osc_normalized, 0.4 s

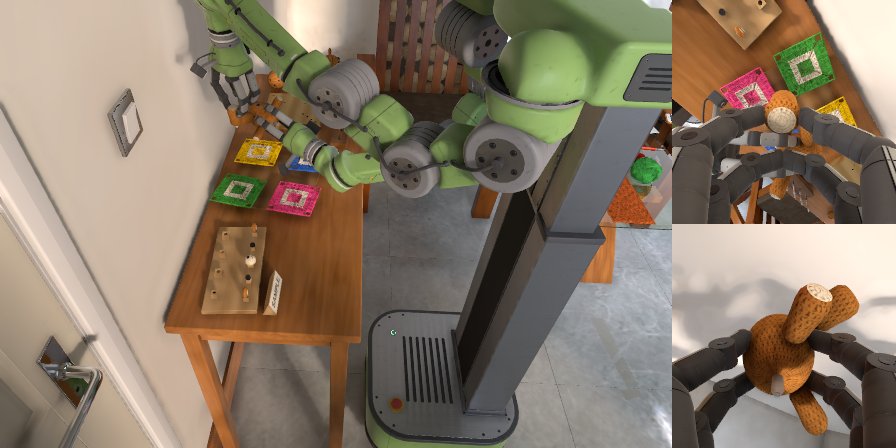R 524 -221 1016, 77 -62 13, 31 55 78, 38, tips 20 -30 145, 18 24 145, -18 22 145, -18 -30 146. L 569 -141 1099, -2 -11 -99, 78 -63 5, 20, tips 18 16 145, 18 -20 146, -18 -5 140, -18 4 140. Base. Camera 319 784 1643, 2 -72 -70, -100 -5 2

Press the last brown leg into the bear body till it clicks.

[0.000, 0.000, 0.000, 0.000, 0.000, 0.000, 0.63, 0.000, 0.000, 0.000, 0.000, 0.000, 0.000, 0.000, 0.000, 0.000, 0.000, 0.000, 0.000, -0.126, -0.374, 0.345, -0.091, 0.026, 0.024, 0.92, 0.000, 0.000, 0.000, 0.000, 0.000, 0.000, 0.000, 0.000, 0.000, 0.000, 0.000, 0.000, 0.000, 0.000, 0.000]
